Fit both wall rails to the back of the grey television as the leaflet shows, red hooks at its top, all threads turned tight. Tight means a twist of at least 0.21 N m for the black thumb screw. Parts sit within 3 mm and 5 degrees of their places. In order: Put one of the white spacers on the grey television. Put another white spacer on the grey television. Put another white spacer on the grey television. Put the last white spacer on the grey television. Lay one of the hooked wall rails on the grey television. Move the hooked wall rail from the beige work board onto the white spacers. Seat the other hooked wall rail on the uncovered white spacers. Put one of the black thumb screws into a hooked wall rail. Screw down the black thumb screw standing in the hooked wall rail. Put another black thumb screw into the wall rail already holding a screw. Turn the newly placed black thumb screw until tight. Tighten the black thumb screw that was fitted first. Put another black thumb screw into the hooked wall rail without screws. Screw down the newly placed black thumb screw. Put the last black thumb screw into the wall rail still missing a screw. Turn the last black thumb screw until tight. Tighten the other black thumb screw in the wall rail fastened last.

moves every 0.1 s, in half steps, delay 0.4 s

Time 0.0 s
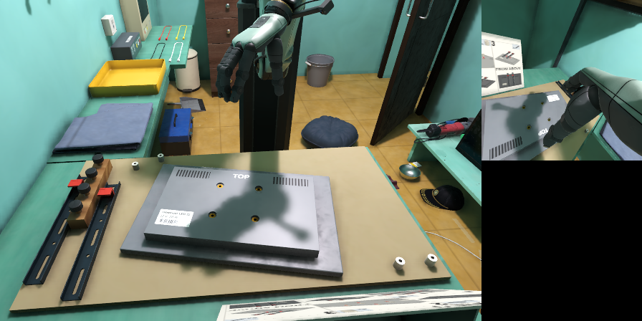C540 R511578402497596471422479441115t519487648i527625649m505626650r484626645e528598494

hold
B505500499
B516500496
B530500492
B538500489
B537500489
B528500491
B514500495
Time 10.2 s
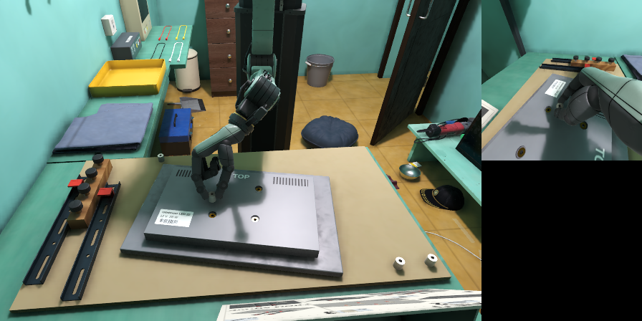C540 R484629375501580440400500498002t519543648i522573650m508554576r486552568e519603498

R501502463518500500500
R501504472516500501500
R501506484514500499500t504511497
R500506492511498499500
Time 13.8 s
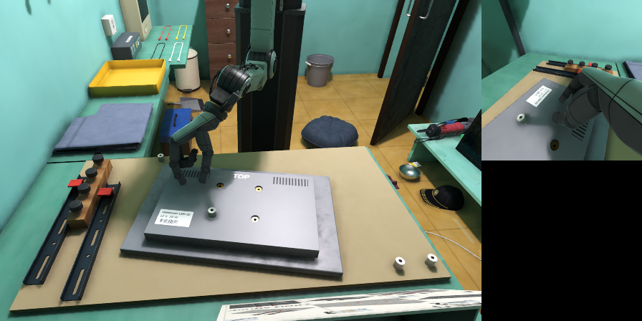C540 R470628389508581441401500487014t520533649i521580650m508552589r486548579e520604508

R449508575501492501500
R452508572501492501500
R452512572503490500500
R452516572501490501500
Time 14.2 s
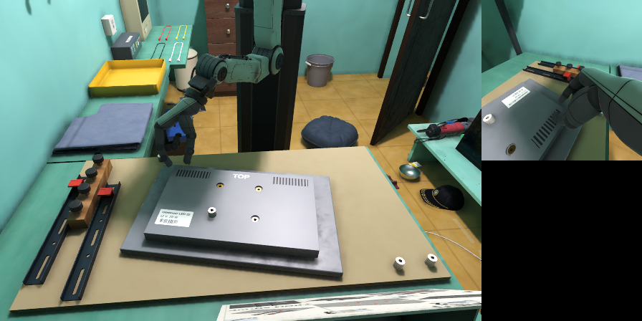C540 R458628407513581442402500479014t520533649i521580650m508552589r486548579e526603519

R454518569501492501500
R458520565503492500500
R463518556501494501500
R472514540501496501500
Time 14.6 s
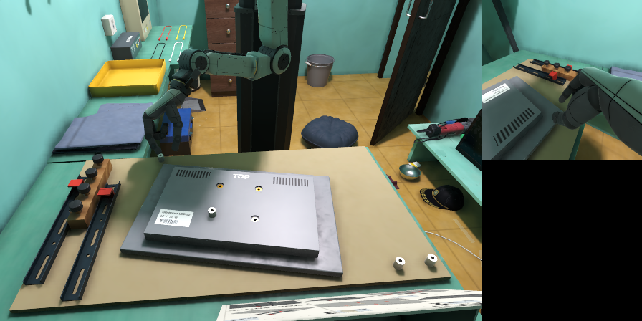C540 R447630423517581444404500472014t520533649i521580650m508552589r486548579e532603519

R484508524
R493504510
hold
R501500499500498500500
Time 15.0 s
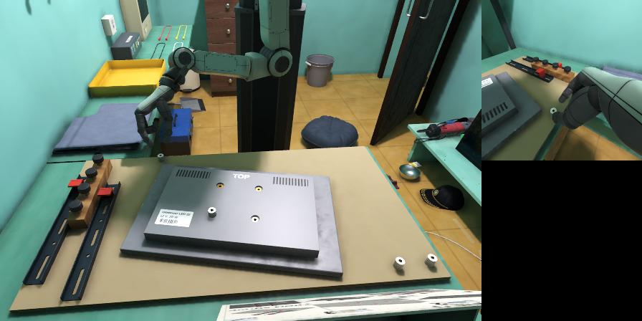C540 R438634437519581445406500467014t520533649i521580650m508552589r486548579e533603515

hold
hold
R502508491
R506518481
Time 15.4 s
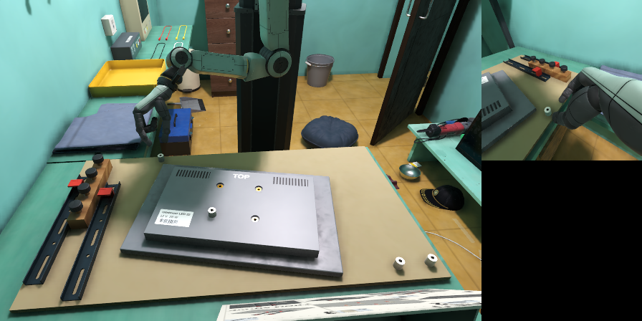C540 R437635439520582446406500466014t520533649i521580650m508552589r486548579e532603514

R509522475
R510524474
R507520477
R507518480500502500500t500502500i500498500
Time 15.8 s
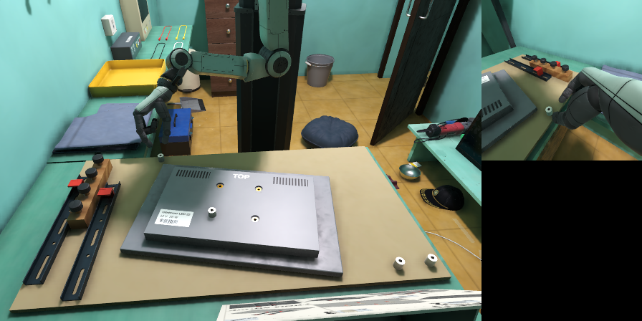C540 R437636437520581446406500465014t520533649i521580650m508552589r486548579e532603514

R505512486t500505500i500495500
R505508491t500505500
Rt500505500i500495500
Rt500504500i501495500
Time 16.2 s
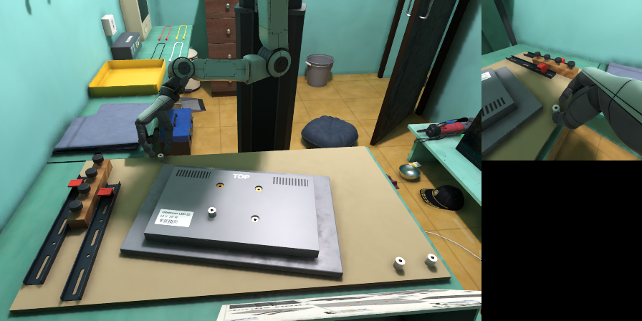C540 R439641432520582446406500465014t520533649i521580650m508552589r486548579e531603515

Rt500504500i501495500
Rt500502499i500498499
Rt500507498i500494498m500500498r500501498
R500492500t501511496i502489496m500499496r500500496
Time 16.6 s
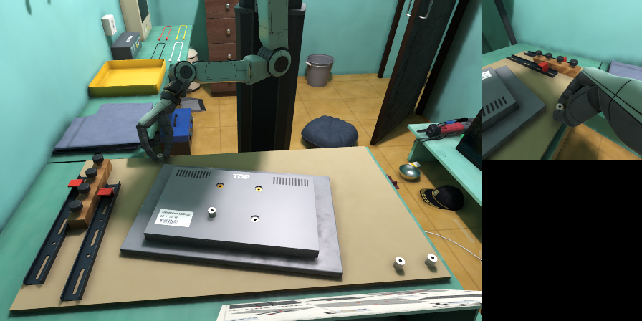C540 R440642430520582446406500466005t520539649i521574650m508552589r486548579e531603516

R501484499t501512496i502488496
R509474490t501512496i502488496m500500496r500500497
R520466480m500500496r500500497
R537462468t501512497m500500496r500501497
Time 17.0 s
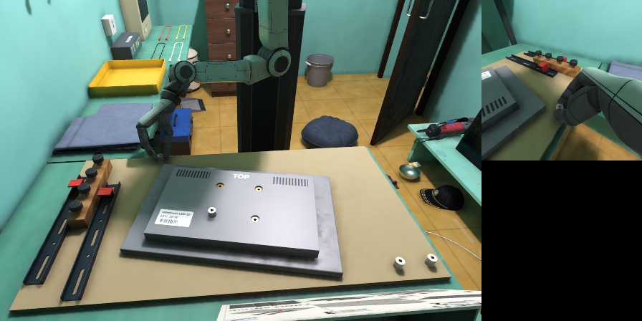C540 R440642430520582446406500466003t520540649i521572650m508552588r486549578e531603516

R550462453m500500496r500501497
R562464443500498500500m500500496r500501497
R567468437
R569474435m500501497r500501497
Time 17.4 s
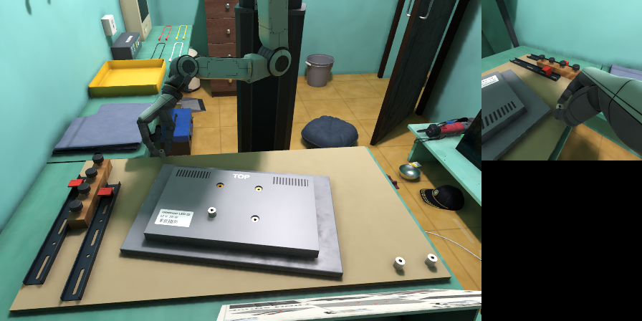C540 R443636427520582446406500466002t520541648i521571650m508552583r486548574e532603516

R572480435
R572486435
R571492432m500501498r500502499
R571498432
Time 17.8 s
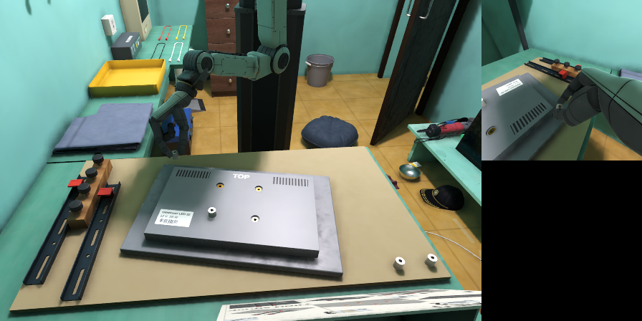C540 R457628415520582446406500466002t520540648i521571650m508552579r486550570e531603520

R573504434
R573506434
R573508434
R573508434
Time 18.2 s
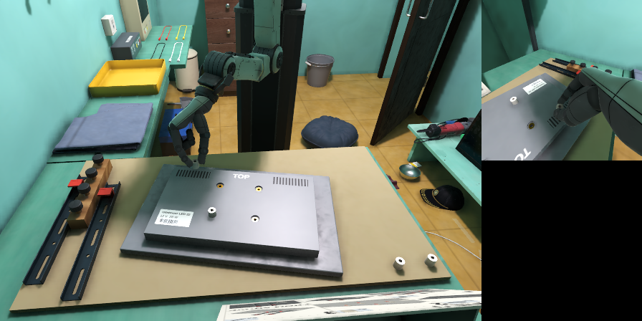C540 R473626400519582446406500466003t520540648i521571650m508554576r486552568e526603520

R572510435
R565508440
R557506449
R541504464
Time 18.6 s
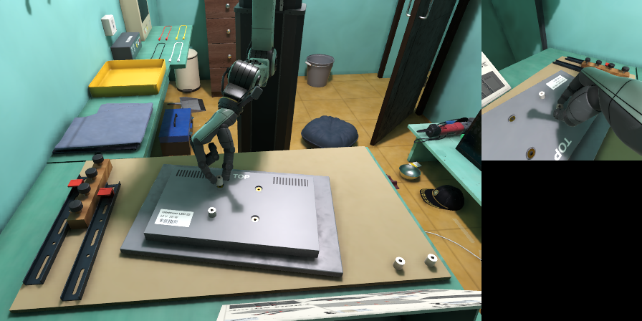C540 R489627385519582446406500466003t520540648i521571650m508554575r486552568e521604514

R526502477
R511500488500498500500
hold
R499500501
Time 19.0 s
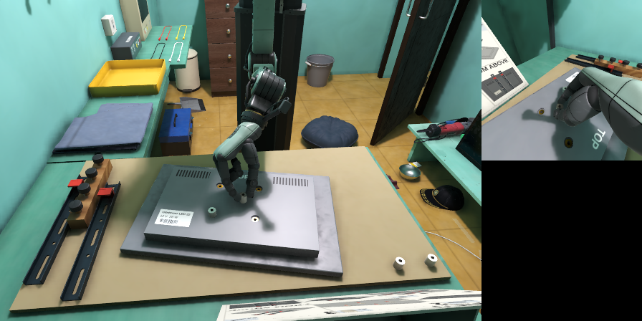C540 R503629373520582446406500466003t520540648i521571650m508554575r486552568e520604503

hold
R501500499
R505500488506500503500
R507500477513500504500
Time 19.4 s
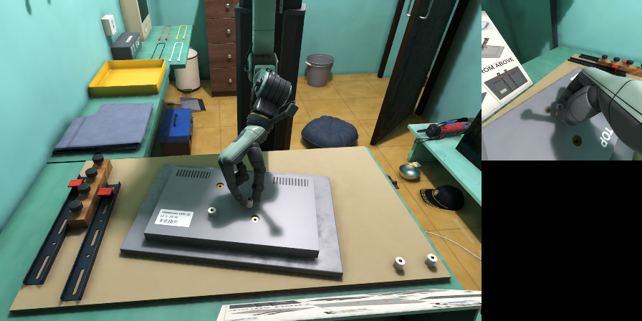C540 R505629371520582446406500465003t520541648i521571650m508554575r486552568e520603500

R511500467517500505500
R514502464519500506500
R512504468516500506500
R507504477514500505500
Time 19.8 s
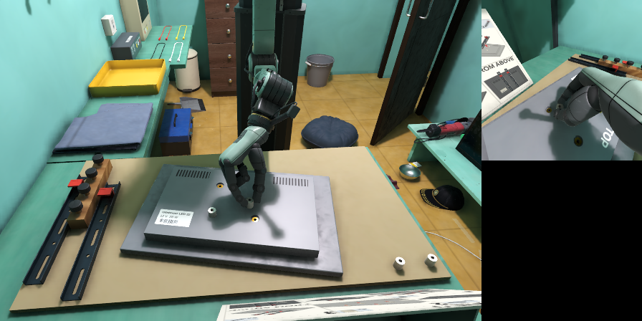C540 R506629369519584449406500465003t520541648i521571650m508554575r486552568e520603498

R504506487512500505500
R503506494510500504500
R503506497
R503504497504500501500
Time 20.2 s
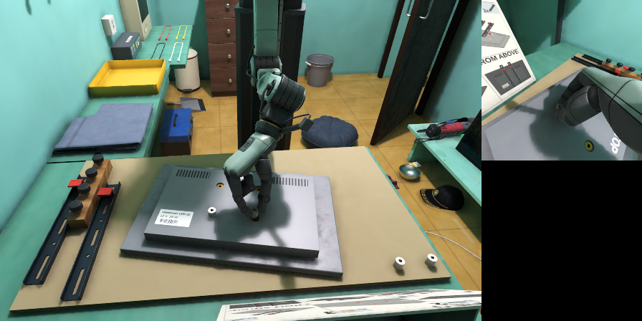C540 R509631363515590460406500465003t520541648i521571650m508554575r486552568e522601485

hold
R503500500
R501502501494500497500
R499502501487500496500
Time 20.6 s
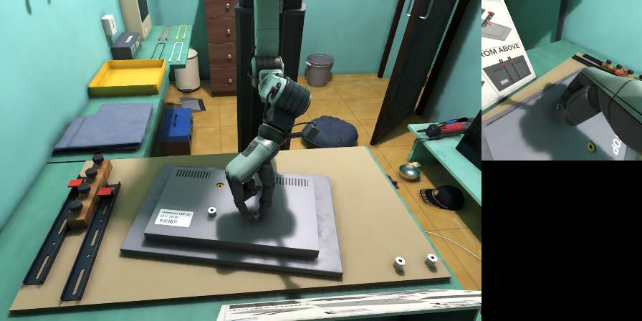C540 R509632362513593466406500465003t520541648i521571650m508554575r486552568e522599480

R496502504481500494500
R496504510478500491500t501509498i501492498
R496504510475500491500t500503499i500497499
R496504510477500493500t500499500i500501500
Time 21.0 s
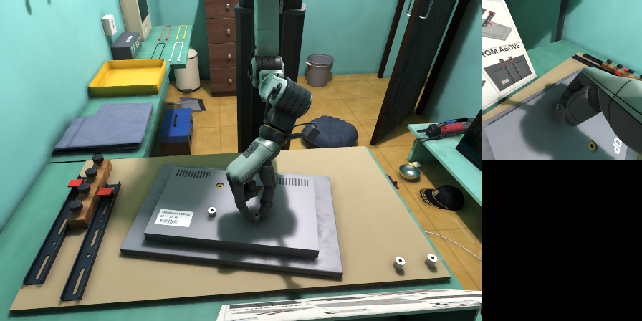C540 R509632361514592464406500465003t520541648i521571650m508554575r486552568e522599480

hold
R499502501496500499500t500499500
Ri500501500
Rt500497500i499503500
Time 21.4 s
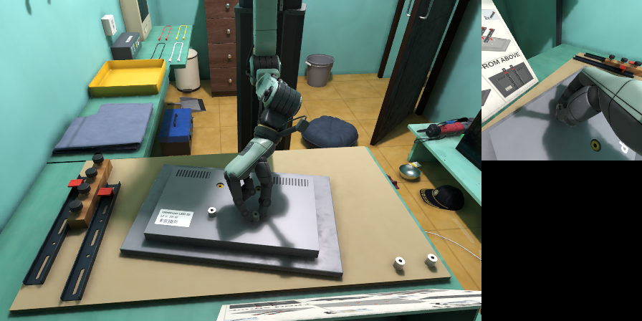C540 R509633363519584449406500465004t520540649i521572650m508554575r486552568e521602489

Rt500494500i499506500m500499503r500498503
Rt500495500i499504500m500499505r500497507
Rm500499509r500497508
R501494499i500501500m500499508r500499507
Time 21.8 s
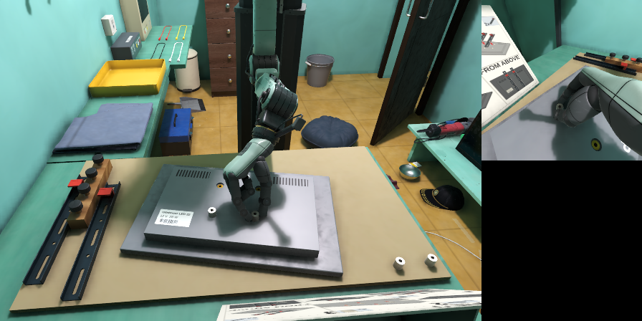C540 R509633363520582446406500465007t520538649i521574650m508554575r486552568e521602493

R503486500m500501505r500499505
R511480499500496500500m500500503
R524478497499494499500m500500503
R546480493499490499500m499500503
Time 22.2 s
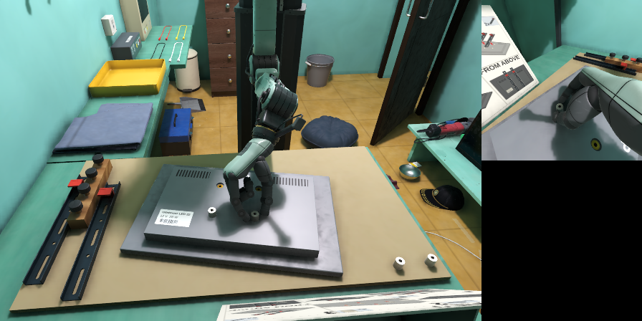C540 R509633363520582446406500465013t520533649i520579650m508552583r486549575e521602493

R567486491497486497500
R583492488494482497500
R593496486494478497500m500500501r500500501
R597498488497478497500
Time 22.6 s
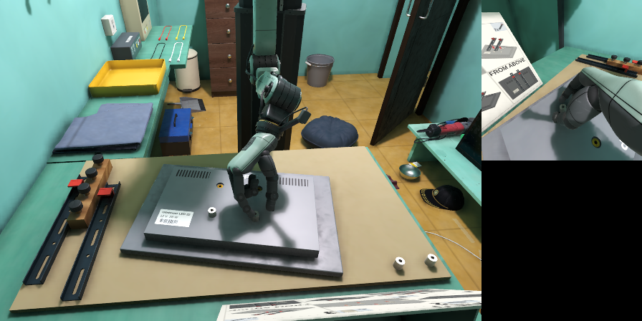C540 R513628362522581446408500462014t520533649i520580650m508552588r486548579e521602492

R597498488496478496500
R596500486496478496500
R596498486496476496500
R590498489496478496500
